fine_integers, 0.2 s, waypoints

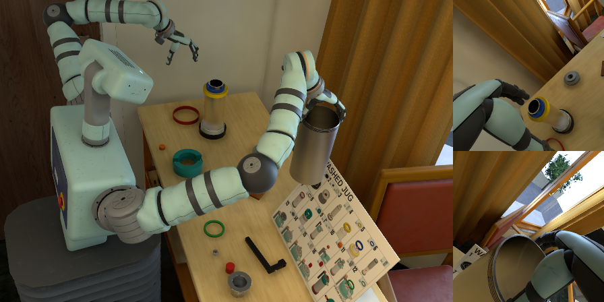R 622 -139 484, 0 0 -100, 98 -20 0, 81, tips 14 -15 101, 18 95 100, 4 94 104. L 412 378 398, 0 1 -100, -100 0 0, 81, tips 13 8 104, 18 -86 105, 3 -87 105. Base. Camera -79 -981 1290, 34 67 -67, 92 -39 7
62182,-13867,48358,-24322,-19868,81,8060,1431,-1480,10114,1769,9521,10004,357,9359,10368,41161,37782,39778,-22146,22249,116,8060,1274,787,10395,1806,-8624,10481,349,-8687,10502,0,0,0

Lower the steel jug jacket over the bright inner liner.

62133,-13730,48464,-24335,-19881,90,8060,1308,936,10513,1527,7225,10505,495,7668,10520,41123,37898,39758,-22152,22256,91,8060,1280,791,10393,1812,-8630,10479,353,-8706,10500,729,610,862
